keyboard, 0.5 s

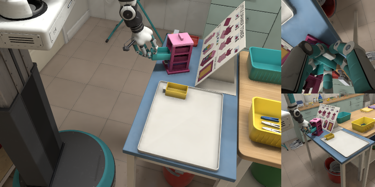R 67 730 992, 40 91 5, 15 -13 98, 18, tips 0 -17 147, 16 -5 146, 10 15 147, -10 13 147, -16 -5 147. Base. Camera 830, 2 71 70, 100 -3 0

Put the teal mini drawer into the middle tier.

> d5 f1 s5 q3 x15 middle 0 -1 -1
